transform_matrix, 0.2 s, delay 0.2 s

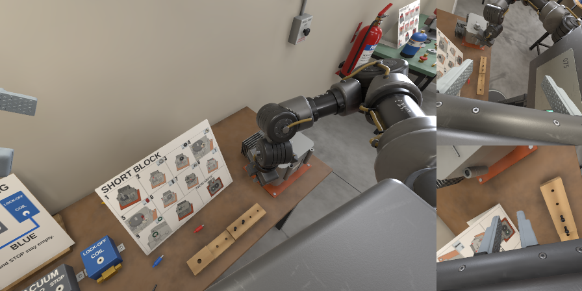R 408 -329 179, 28 -5 -96, -96 7 -28, 25. L 331 68 664, -13 -81 -57, -97 -3 26, 110. Base. Camera 118 -36 805, 57 -30 -77, -47 -88 0
right matrix: -0.087 -0.957 0.276 0.408 -0.996 0.075 -0.055 -0.329 0.032 -0.279 -0.960 0.179; gripper: 0.025
left matrix: 0.227 -0.965 -0.131 0.331 -0.580 -0.025 -0.814 0.068 0.783 0.261 -0.565 0.664; gripper: 0.110
base: 0.000 0.000 0.000

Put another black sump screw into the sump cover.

right matrix: 0.623 -0.776 0.094 0.347 -0.779 -0.627 -0.007 -0.270 0.065 -0.069 -0.996 0.137
left matrix: 0.227 -0.965 -0.131 0.332 -0.579 -0.026 -0.815 0.068 0.783 0.261 -0.565 0.664
